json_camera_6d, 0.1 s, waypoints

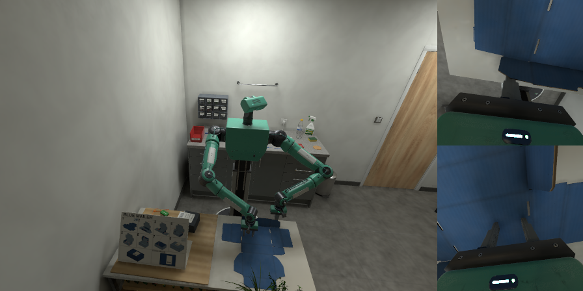R 206 623 1410, -2 87 49, -99 -7 8, 50. L 426 549 1492, -2 87 49, -100 -6 7, 0. Base. Camera 2122, 2 -87 -49
{"right": {"position": [0.206, 0.623, 1.410], "rotation": [-0.101, 0.491, -0.866, -0.995, -0.070, 0.077], "gripper": 0.050}, "left": {"position": [0.426, 0.549, 1.492], "rotation": [-0.094, 0.482, -0.871, -0.995, -0.063, 0.072], "gripper": 0.000}, "base": [0.000, 0.000, 0.000]}

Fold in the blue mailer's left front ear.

{"right": {"position": [0.206, 0.632, 1.415], "rotation": [-0.096, 0.489, -0.867, -0.995, -0.064, 0.074], "gripper": 0.050}, "left": {"position": [0.428, 0.556, 1.455], "rotation": [-0.095, 0.523, -0.847, -0.995, -0.061, 0.075], "gripper": 0.000}, "base": [0.000, 0.000, 0.000]}
